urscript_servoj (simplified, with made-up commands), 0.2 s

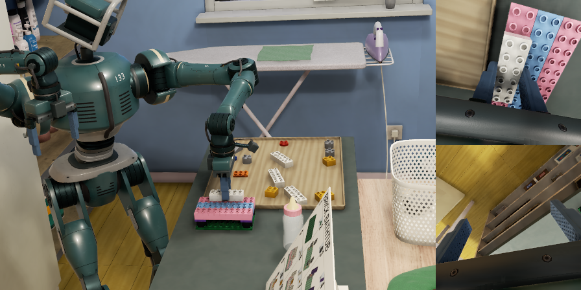R joints -32 139 50 94 130 -93 18, 434 -250 325, 1 0 -100, -35 94 0, 110. L joints 97 35 -104 86 -84 80 100, 523 178 77, 1 0 -100, 77 -64 1, 30. Torso joints 370. Base. Camera 1961 -648 945, -80 45 -40, 52 85 -7
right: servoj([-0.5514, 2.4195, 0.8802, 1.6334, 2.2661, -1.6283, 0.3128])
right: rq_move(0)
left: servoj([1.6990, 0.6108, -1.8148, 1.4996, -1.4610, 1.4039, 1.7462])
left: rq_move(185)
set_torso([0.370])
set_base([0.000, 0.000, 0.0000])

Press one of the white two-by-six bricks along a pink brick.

right: servoj([-0.5523, 2.4200, 0.8801, 1.6333, 2.2655, -1.6269, 0.3127])
left: servoj([1.6966, 0.6051, -1.8132, 1.4918, -1.4589, 1.4052, 1.7440])
left: rq_move(213)
set_base([0.000, 0.000, 0.0001])
